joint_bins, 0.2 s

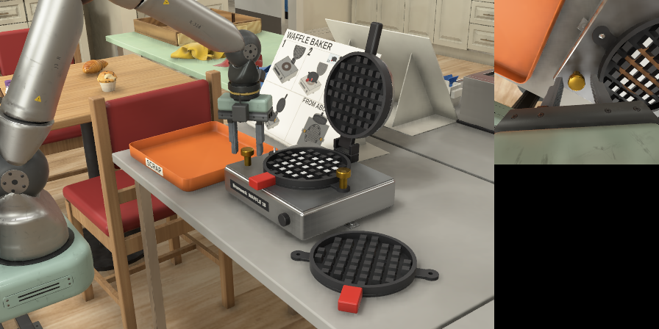R joints 18 19 10 106 -4 56 -46, 510 -81 109, 0 0 -100, 64 -77 0, 46. Torso joints 368. Camera -157 -1135 607, 49 78 -40, 83 -55 -4

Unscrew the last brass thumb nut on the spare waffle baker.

128 125 127 123 129 136 131 107 128
